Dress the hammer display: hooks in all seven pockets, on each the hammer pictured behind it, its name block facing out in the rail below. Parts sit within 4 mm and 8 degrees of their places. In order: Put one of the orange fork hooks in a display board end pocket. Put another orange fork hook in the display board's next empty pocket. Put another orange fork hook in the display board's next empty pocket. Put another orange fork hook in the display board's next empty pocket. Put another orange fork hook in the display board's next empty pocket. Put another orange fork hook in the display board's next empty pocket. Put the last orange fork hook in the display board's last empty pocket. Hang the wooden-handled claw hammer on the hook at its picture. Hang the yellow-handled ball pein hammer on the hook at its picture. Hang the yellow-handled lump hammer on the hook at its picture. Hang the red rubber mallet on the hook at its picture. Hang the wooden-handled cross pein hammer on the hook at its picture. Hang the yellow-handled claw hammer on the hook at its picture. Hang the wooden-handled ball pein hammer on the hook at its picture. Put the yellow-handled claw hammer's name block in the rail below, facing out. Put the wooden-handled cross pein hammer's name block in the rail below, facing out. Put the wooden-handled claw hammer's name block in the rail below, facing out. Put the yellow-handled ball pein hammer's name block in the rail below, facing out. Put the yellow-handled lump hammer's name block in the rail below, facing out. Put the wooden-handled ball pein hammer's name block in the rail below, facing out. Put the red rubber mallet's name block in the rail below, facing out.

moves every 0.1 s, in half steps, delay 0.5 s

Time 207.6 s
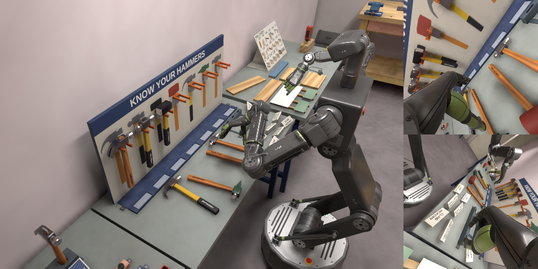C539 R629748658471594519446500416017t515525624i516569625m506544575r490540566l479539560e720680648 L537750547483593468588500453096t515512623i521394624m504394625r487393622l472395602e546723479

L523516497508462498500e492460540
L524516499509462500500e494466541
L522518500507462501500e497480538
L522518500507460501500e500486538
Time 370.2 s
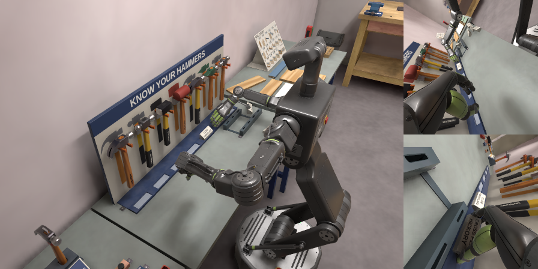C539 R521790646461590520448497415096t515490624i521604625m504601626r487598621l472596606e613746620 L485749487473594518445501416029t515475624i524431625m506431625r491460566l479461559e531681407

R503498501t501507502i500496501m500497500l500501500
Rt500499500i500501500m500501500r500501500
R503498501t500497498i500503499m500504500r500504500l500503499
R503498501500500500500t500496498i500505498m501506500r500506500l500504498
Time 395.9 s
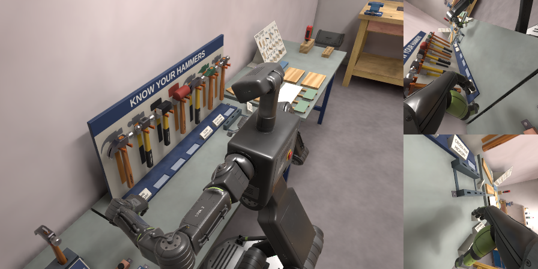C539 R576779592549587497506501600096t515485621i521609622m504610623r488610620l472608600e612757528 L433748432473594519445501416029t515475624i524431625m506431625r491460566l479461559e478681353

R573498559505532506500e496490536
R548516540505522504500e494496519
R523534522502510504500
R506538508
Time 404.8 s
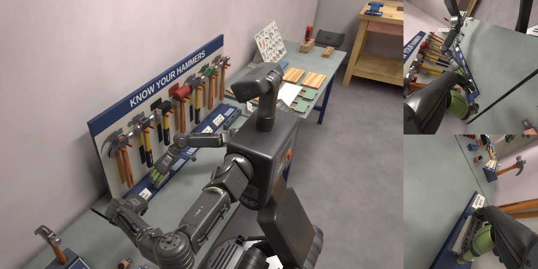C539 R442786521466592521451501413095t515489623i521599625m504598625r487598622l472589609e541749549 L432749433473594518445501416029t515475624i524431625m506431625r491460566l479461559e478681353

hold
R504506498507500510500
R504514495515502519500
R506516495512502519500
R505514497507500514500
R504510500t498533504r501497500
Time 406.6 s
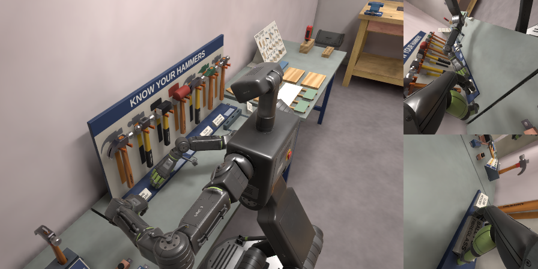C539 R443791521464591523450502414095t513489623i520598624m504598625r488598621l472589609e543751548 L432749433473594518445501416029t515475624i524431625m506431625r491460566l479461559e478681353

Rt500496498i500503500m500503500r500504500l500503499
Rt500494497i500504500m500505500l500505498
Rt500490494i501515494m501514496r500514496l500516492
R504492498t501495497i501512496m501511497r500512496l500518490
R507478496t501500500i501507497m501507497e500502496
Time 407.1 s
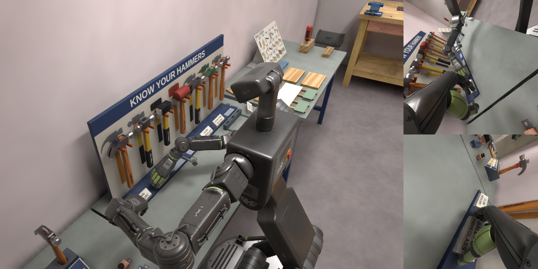C539 R443791521464591523450502413096t514487623i520600624m503599625r487599622l472590609e543751548 L432749433473594518445501416029t515475624i524431625m506431625r491460566l479461559e478681353

R511466494m500502499
R512462494i500499500
R513464495t501501500i500499500
R510474497
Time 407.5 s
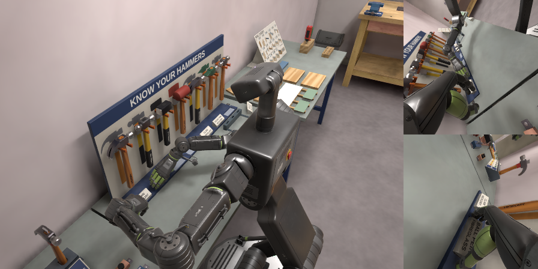C539 R443790521465591522450502413096t514479618i521612620m504611623r487611619l472605602e543751548 L432749433473594518445501416029t515475624i524431625m506431625r491460566l479461559e478681353

R506484499
R504490498
R504494498
hold
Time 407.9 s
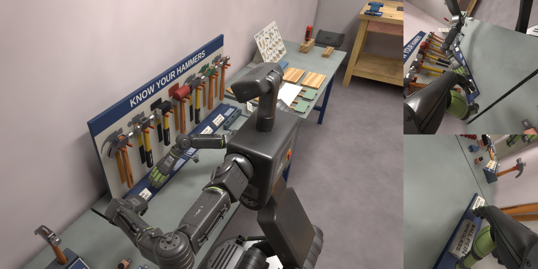C539 R445783519465591523450502413096t515482620i521612620m504613622r487613618l472610598e544751548 L432749433473594518445501416029t515475624i524431625m506431625r491460566l479461559e478681353

hold
R503498501
hold
R505496502499500498500
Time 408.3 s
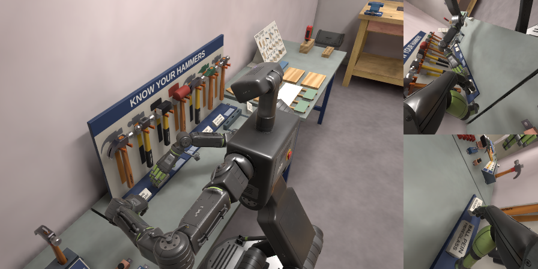C539 R446781519465591523450502413096t516482619i521612620m504613622r487613618l472610598e544750549 L432749433473594518445501416029t515475624i524431625m506431625r491460566l479461559e478681353

R521492510497500495500
R540488520495500491500
R561482531492500488500
R578474541490500485500
R589470546489500483500
R592468547489500483500
R592468547491500482500
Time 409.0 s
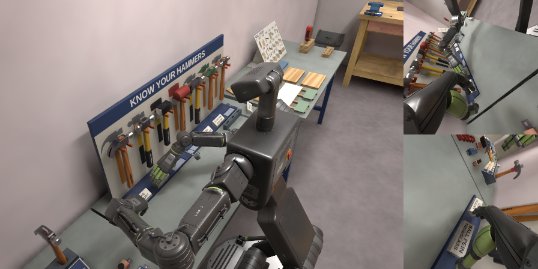C539 R449780520467592521450503413096t516482619i521612620m504613622r487613618l472610598e546750551 L432749433473594518445501416029t515475624i524431625m506431625r491460566l479461559e478681353

R593468549492500484500
R595468548491500487500
R594470546492500488500e571480533
R595472548494498488500e574476529
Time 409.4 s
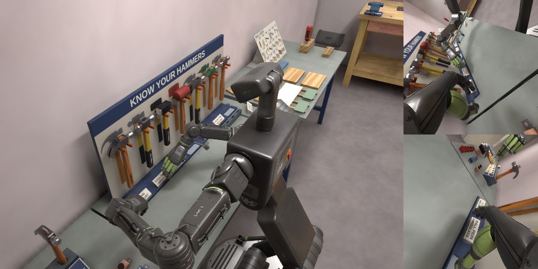C539 R466775528477596515451501413096t516482619i521612620m504613622r487613618l472610598e558748561 L432748433473594518445501416029t515475624i524431625m506431625r491460566l479461559e478681353

R596474547494498489500
R597474549495500491500
R596478547496500493500
R599480548
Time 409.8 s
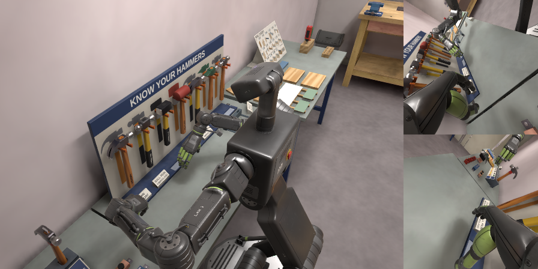C539 R486769538487599508451501413096t516482619i521612620m504613622r487613618l472610598e573744569 L432749433473594518445501416029t515475624i524431625m506431625r491460566l479461559e478681353

R598484546498500496500
R596486545e602432501
R589488542e591448484
R588492540500500500500e582480462
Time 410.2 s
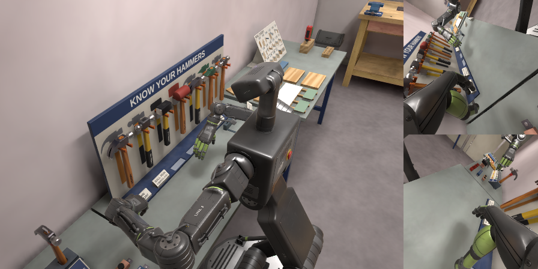C539 R507763548494600504451501413096t516482619i521612620m504613622r487613618l472610598e592736575 L432749433473594518445501416029t515475624i524431625m506431625r491460566l479461559e478681353

R587494541501500502500e571506445
R592498542502500504500e566514436
R597500544503498505500e562510434
R600504545503500505500e555514428
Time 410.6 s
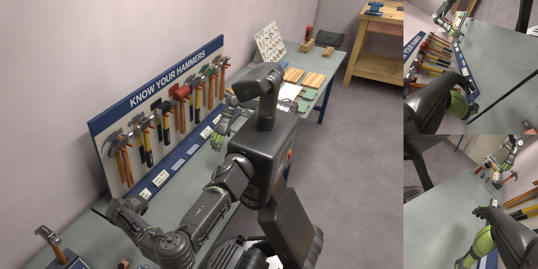C539 R527760558495600503452500413096t516482619i521612620m504613622r487613618l472610598e614722575 L433749433473594519445501416029t515475624i524431625m506431625r491460566l479461559e478681353

R603508546505500506500
R602512544506500508500
R602518544506500508500
R601522542506500511500
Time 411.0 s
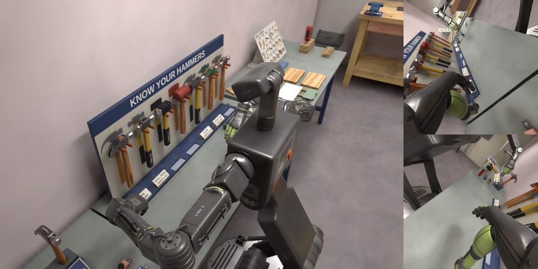C539 R546759567491600504452499412096t516482619i521612620m504613622r487613618l472610598e629724562 L433749433473594518445501416029t515475624i524431625m506431625r491460566l479461559e478682353

R603528541507500514500
R600536541508500516500
R595544539508500516500
R582556532509500513500
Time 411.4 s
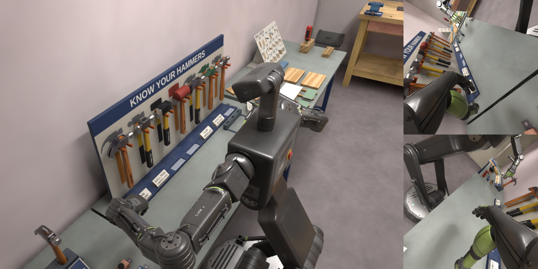C539 R568760576484598507453499412096t516482619i521612620m504613622r487613618l472610598e637727547 L433748433473594518445501416029t515475624i524431625m506431625r491460566l479461559e478681353

R558568521508500512500
R535568511505502509500
R513556504
R501536502
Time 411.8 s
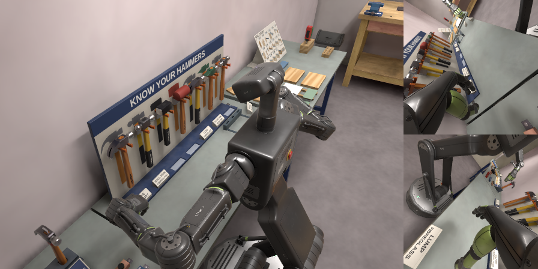C539 R589766586472595512454498411096t516482619i521612620m504613622r487613618l472610598e640729537 L433748433473594519445501416029t515475624i524431625m506431625r491460566l479461559e478681353

R497516499
hold
hold
hold
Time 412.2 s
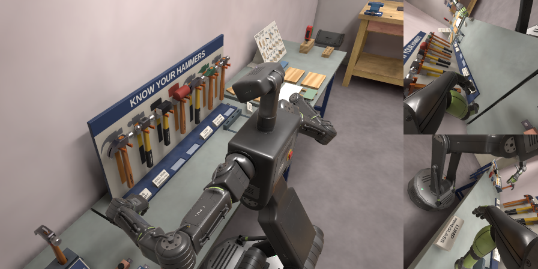C539 R599779590464592517453498412096t516482619i521612620m504613622r487613618l472610598e639733534 L433748433473594518445501416029t515475624i524431625m506431625r491460566l479461559e478681353

hold
hold
R496500500
hold
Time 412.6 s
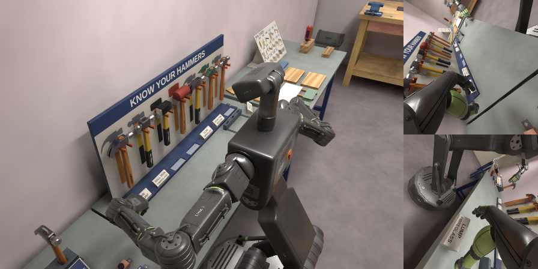C539 R599782590464592517453498412096t516482619i521612620m504613622r487613618l472610598e639733534 L433748433473594518445501416029t515475624i524431625m506431625r491460566l479461559e478681353

hold
R498500501
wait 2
R501510497500502500500
R501524493500506500500
R500530496
R500530500
R500530500
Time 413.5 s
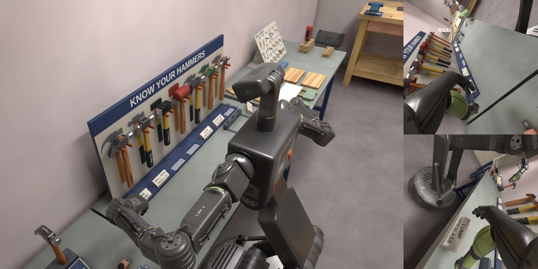C539 R599782590464592517453498412096t516482619i521612620m504613622r487613618l472610598e639733534 L433748433473594518445501416029t515475624i524431625m506431625r491460566l479461559e478681353

R500530500
R498518501
hold
hold
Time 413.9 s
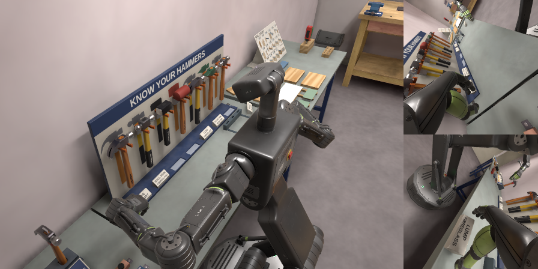C539 R599788589465592518451498413096t516482619i521612620m504613622r487613618l472610598e637735533 L433748432473594518445501416029t515475624i524431625m506431625r491460566l479461559e478681353

Rt500503502i500497502m500495503r500495503l500495504
Rt499510505i500490505m500488504r500488504l500490507
Ri500490505m500488503r500488503
Rt500510503i500489503m500489501r500489501l501491505
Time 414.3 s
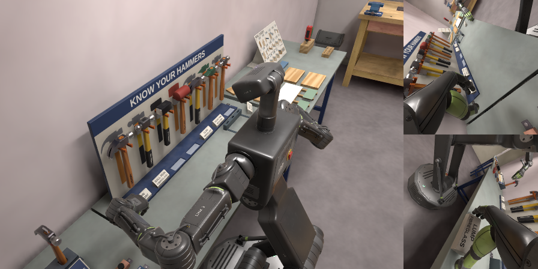C539 R599793589465592518451498413096t516482619i521612620m504613622r487613618l472610598e636737533 L433748433473594518445501416029t515475624i524431625m506431625r491460566l479461559e478681353

Rt500502500i500499500m500495500r500495500l500497502
Rt500508502i500499500m500499500r500499500
Rt500520504i500495502m500496501l500501499
Rt500530504i499487503m500493501
Rt500527503m500490500
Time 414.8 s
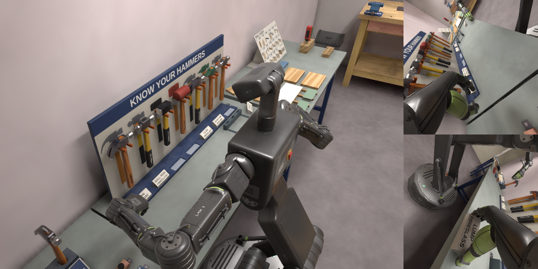C539 R599792589465592518451498413096t515488623i521605624m504602625r488602622l472601604e636737533 L433748433473594518445501416029t515475624i524431625m506431625r491460566l479461559e478681353

Rt500528503i499481504m500485500r500497500l499501500
Rl499501500
hold
R500500500i500482504
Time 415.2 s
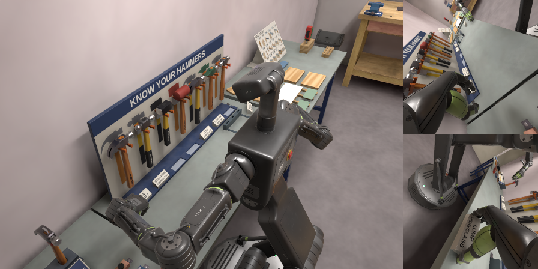C539 R599792589465592518451498413096t515492624i521605624m504603625r488599622l473597606e637737533 L433748433473594518445501416029t515475624i524431625m506431625r491460566l479461559e478681353

R500498500
R500480500
R498460501
R498444501
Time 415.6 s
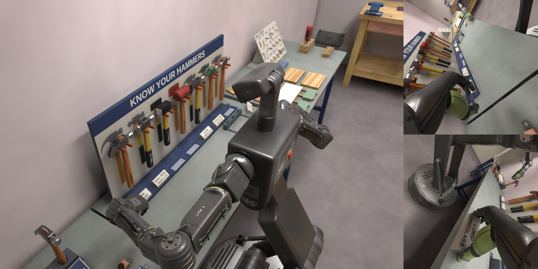C539 R599792589465592518451498413095t515493624i521604625m504602625r487597621l472597606e637737533 L433748433473594518445501416029t515475624i524431625m506431625r491460566l479461559e478681353

R496436500e518476500
R482442496e513482500
R464452492
R435468484499500498500
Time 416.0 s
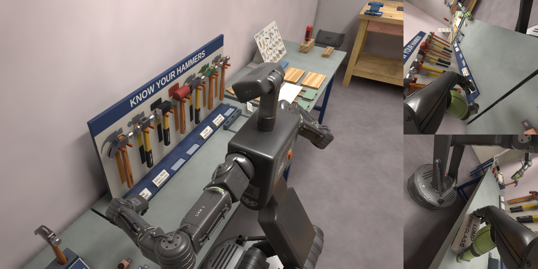C539 R599788589465592518451498413096t514493624i521604625m504602625r488596622l472596606e637735532 L433748433473594518445500416029t515475624i524431625m506431625r491460566l479461559e478681353

R413484480
R399494476499502498500
R394498474
R393500472
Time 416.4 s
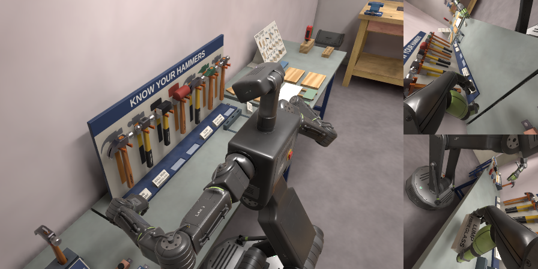C539 R595776588465592518451498413096t514493624i521604625m504602625r488596622l472596606e640732532 L433748433473594518445500416029t515475624i524431625m506431625r491460566l479461559e478681353

R395502471
R395502471
R395502471498502501500
R393502472
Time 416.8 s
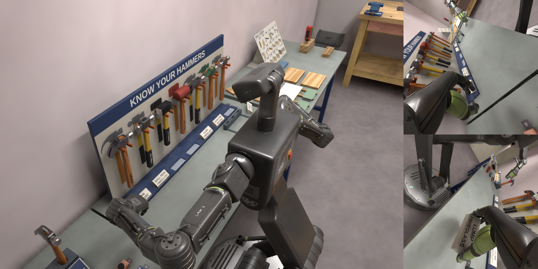C539 R575774583467593518450499414096t514493624i521604625m504602625r488596622l472596606e636736534 L433748433473594518445500416029t515475624i524431625m506431625r491460566l479461559e478681353

R395502471
R395502471
R395502471
R394502469e424530532
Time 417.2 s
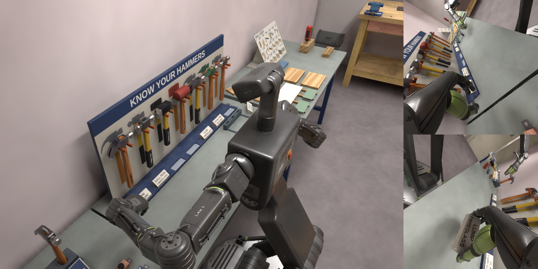C539 R552775576468593518449499414096t514493624i521604625m504602625r488596622l472596606e629741540 L433748433473594518445500416029t515475624i524431625m506431625r491460566l479461559e478681353

R394500469t501528503i499482504e416532525
R397500470501502502500e414530520
R397500470e408528514
R396500469e404526507
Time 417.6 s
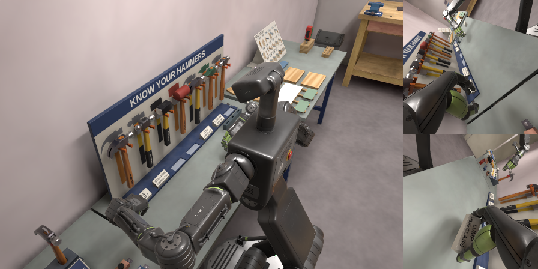C539 R529775569468593518449499414096t514493624i521604625m504602625r488596622l472596606e617746549 L433748433473594518445500416029t515475624i524431625m506431625r491460566l479461559e478681353

R396500469e403520503
R397500470501500502500e404516498
R397500470e401512493
R398502472502502504500
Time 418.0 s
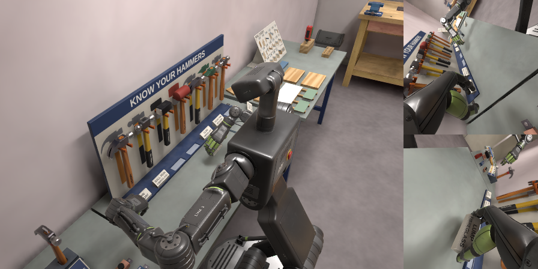C539 R507776563468593519448500415096t515493624i521604625m504602625r488596622l472596606e598753553 L433749433473594518445500416029t515475624i524431625m506431625r491460566l479461559e478681353

R401506475
R416520485
R433534497
R456538507
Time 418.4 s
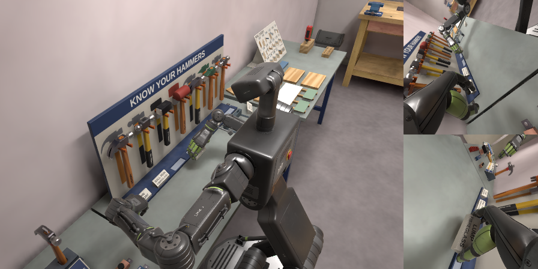C539 R484776556468593519448500415096t515493624i521604625m504602625r488596622l472596606e577756553 L432749433473594518445501416029t515475624i524431625m506431625r491460566l479461559e478681353

R476534510
R493522508
hold
R503500501
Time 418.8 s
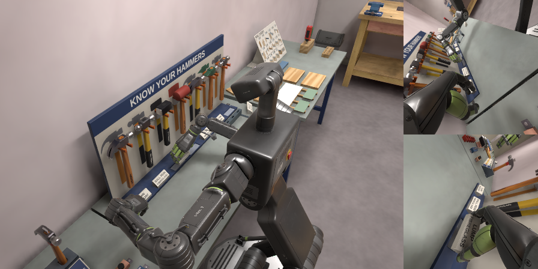C539 R464780552468592520447500415096t515493624i521604625m504602625r488596622l472596606e560756551 L432749433473594518445501416029t515475624i524431625m506431625r491460566l479461559e478681353

R503498501501500502500t501527503i498481504m501486500
hold
hold
hold
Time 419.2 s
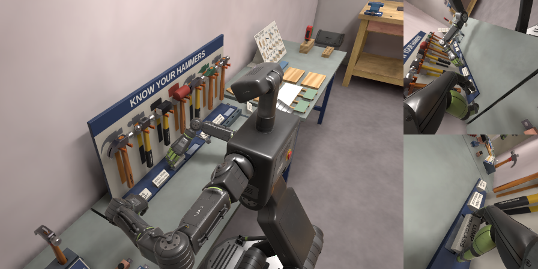C539 R461785554467592520447500415096t515493624i521604625m504602625r488596622l472596606e558755550 L432748433473594518445501416029t515475624i524431625m506431625r491460566l479461559e478681353

hold
hold
R505498502
Rt500527503i499481504
hold
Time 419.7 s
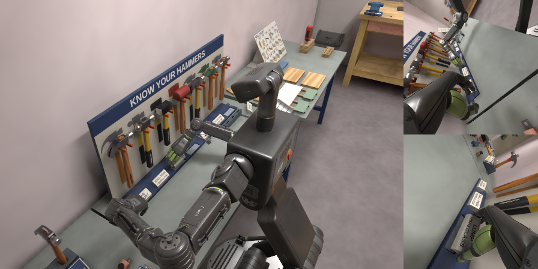C539 R461785554467592521447500415096t515492624i520604625m504602625r487596622l472596606e558756550 L432749433473594518445501416029t515475624i524431625m506431625r491460566l479461559e478681353

hold
R505506497502500508500
R507514496505498513500
R508516498507498514500
R506512499508500512500t499526503m502486501
R504510500
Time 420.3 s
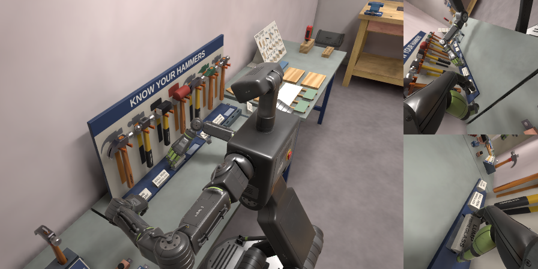C539 R461785554467592521447500415096t515492624i520604625m504602625r487596622l472596606e558756550 L432749433473594518445501416029t515475624i524431625m506431625r491460566l479461559e478681353

R502508499
R504504498499500498500
R506502499495500496500
R503500501491500487500
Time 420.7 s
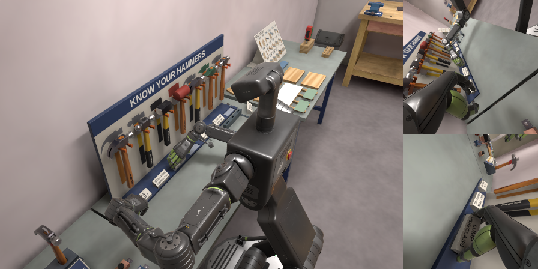C539 R462789553458588524448499415096t515492624i521604625m504602625r487596622l472596606e564758548 L432749433473594518445501416029t515475624i524431625m506431625r491460566l479461559e478681353

R497502504488500481500
R499502503491498487500
hold
hold
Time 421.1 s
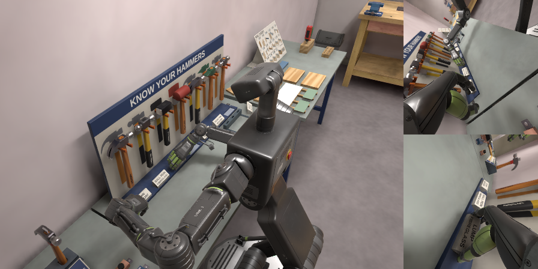C539 R462790553459588524448499415096t514492624i521604625m504602626r487596622l472596606e564758548 L432749433473594518445501416029t515475624i524431625m506431625r491460566l479461559e478681353

Rt501520503i500486503m501490500
Rt500506501i500495501m500496500
R503498501t500499500i500501500m500501500r500501500
Rt500497499i500504499m500503500r500504500l500503499
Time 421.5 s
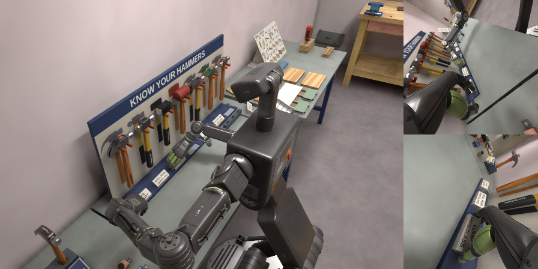C539 R462790553467593518448498415096t514492624i520604625m504602626r487596622l472596606e559756550 L432749433473594518445501416029t515475624i524431625m506431625r491460566l479461559e478681353

Rt500496499i500505498m501505499r500506500l500505498
R504494498500500500500t501489495i500509495m501510496r500518496l500513492
R507480496t501490495i501509494m500508496r500514496e500502496
R511464494t501495497i501509495l500509494
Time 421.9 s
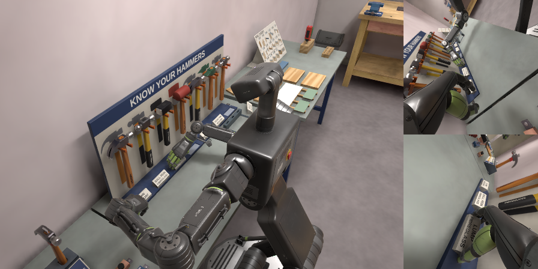C539 R462791553467593518448498415096t514491624i520605624m503603625r487596622l472596606e559756549 L432749433473594518445501416029t515475624i524431625m506431625r491460566l479461559e478681353

R512460494i501501499l499506496
R513466495i500497501l499504498
R510476497
R506484499t500501500
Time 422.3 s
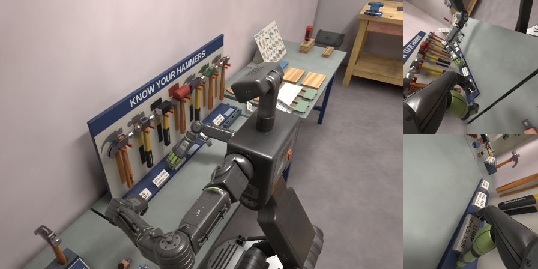C539 R462789553467593518448498415096t514480619i520613621m504612622r487612619l472606601e559756549 L432749433473594518445501416029t515475624i524431625m506431625r491460566l479461559e478681353

R504490500t500501500
R504494498
hold
R503498501
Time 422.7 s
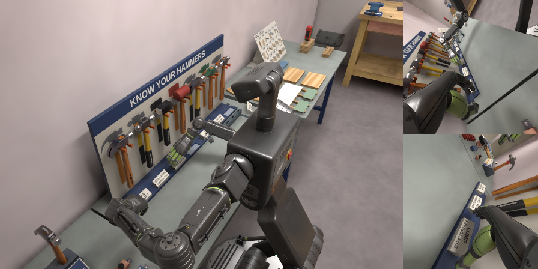C539 R465782552467593518448498415096t515480619i521612620m504613621r487614618l472610598e560756550 L432749433473594518445501416029t515475624i524431625m506431625r491460566l479461559e478681353

hold
hold
R513498507500510500500
R526500511500522500500
